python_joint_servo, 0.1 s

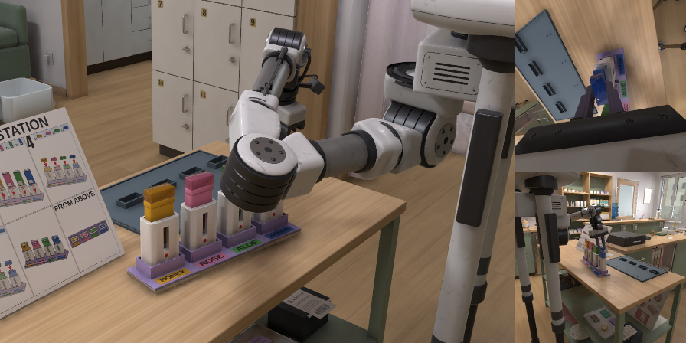R joints -70 89 66 146 -104 -94 34, 529 -39 183, 15 -15 -98, -91 36 -19, 22. Torso joints 662. Base. Camera 18 1185 702, 37 -84 -39, -91 -42 5
arm.servo_j([-1.219, 1.556, 1.144, 2.547, -1.810, -1.635, 0.601])
arm.gripper.move(0.022)
torso.move(0.662)
base.move(0.000, 0.000, 0.000)

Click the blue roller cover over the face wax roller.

arm.servo_j([-1.223, 1.551, 1.156, 2.553, -1.799, -1.633, 0.600])
arm.gripper.move(0.001)
